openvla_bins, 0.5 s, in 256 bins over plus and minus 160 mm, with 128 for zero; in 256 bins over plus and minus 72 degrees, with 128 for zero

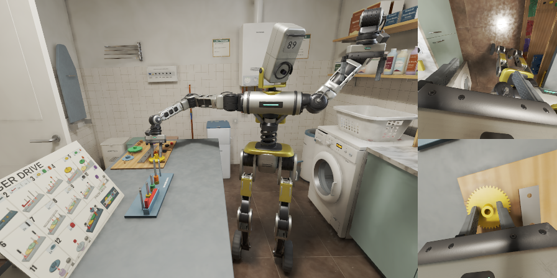R -309 97 1191, 2 100 2, -100 2 4, 37. L 598 -243 802, 3 95 31, -95 -7 30, 110. Base. Camera 507, -3 -95 -32

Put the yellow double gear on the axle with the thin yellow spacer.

128 128 128 128 128 128 0 128 128 128 128 128 128 255 128 128 128
